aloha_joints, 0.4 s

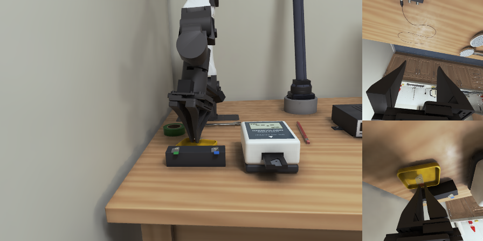R joints -1 -7 132 32 97 15, 336 -314 31, 37 -13 -92, 30 95 -1, 9. L joints 0 -10 74 87 90 -1, 308 299 291, 48 -1 -88, 2 100 0, 75. Camera 936 -249 245, -95 -15 -27, -14 99 -6
[0.005, -0.169, 1.287, 1.524, 1.566, -0.015, 1.00, -0.017, -0.120, 2.312, 0.560, 1.694, 0.266, 0.12]

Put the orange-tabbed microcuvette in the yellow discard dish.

[0.005, -0.169, 1.287, 1.524, 1.566, -0.015, 1.00, -0.015, -0.089, 2.337, 0.508, 1.694, 0.266, 0.10]
